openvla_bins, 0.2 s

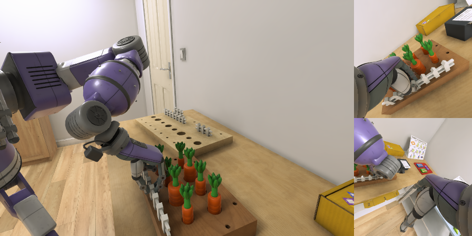R -308 22 321, 5 95 32, 84 13 -53, 96, tips 15 -12 123, 21 106 124, 4 106 125, -13 107 122. L -64 173 471, 7 94 33, -92 19 -34, 7, tips 15 -36 124, 23 -58 125, 6 -58 125, -10 -42 56. Base. Camera 391, -5 -94 -32

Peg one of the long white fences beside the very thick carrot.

128 128 128 128 128 128 255 128 128 128 128 128 128 128 128 128 128 128 128 128 128 128 127 127 127 0 128 128 128 128 128 128 128 128 128 128 128 128 128 128 128
